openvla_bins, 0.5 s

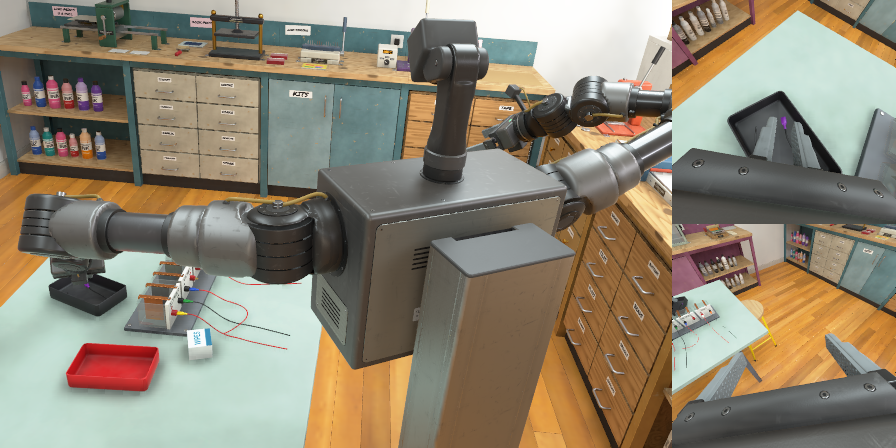R 340 -196 1440, -64 18 75, 60 -49 63, 110. L -614 121 1446, -28 31 91, 94 -10 33, 22. Base. Camera 880, 6 -88 -47

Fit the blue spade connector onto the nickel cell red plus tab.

128 128 128 128 128 128 255 189 83 101 128 83 100 50 128 128 128
